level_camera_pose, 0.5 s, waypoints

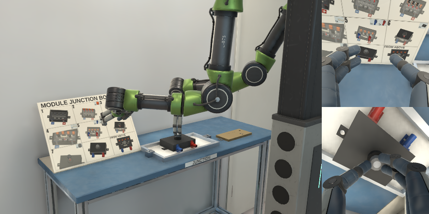R 88 500 1519, -1 100 -9, -20 -9 -98, 13, tips 0 -15 144, 12 13 146, -12 17 146. L -200 374 1297, -47 57 67, 82 0 57, 50, tips 0 34 146, 12 -33 146, -12 -32 147. Base. Camera 1434, 0 24 97, 100 0 0
R522625630499600491480491402013t500500500i500500500m500500500 L450593574453557567582500557050t500500500i500500500m500500500 B500500500

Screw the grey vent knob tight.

R522625629493600494428491431000t500518492i500486494m500484494
